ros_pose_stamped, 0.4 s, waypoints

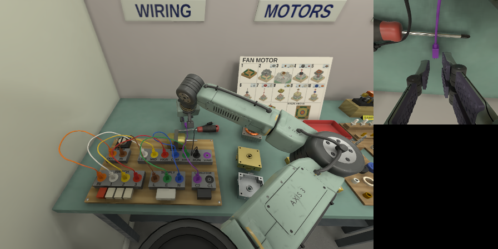R 749 17 55, 46 7 -89, -16 99 0, 19. Base. Camera 238 2 503, 73 2 -69, 2 -100 0
pose: {position: {x: 0.7491, y: 0.0170, z: 0.0549}, orientation: {x: -0.078, y: 0.968, z: 0.018, w: 0.237}}
gripper: {position: 0.0192}
base: {forward: 0.0000, left: 0.0000, turn_left: 0.000}

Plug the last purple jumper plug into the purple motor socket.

pose: {position: {x: 0.7493, y: 0.0171, z: 0.0236}, orientation: {x: -0.074, y: 0.969, z: 0.017, w: 0.237}}
base: {forward: 0.0001, left: 0.0001, turn_left: 0.000}
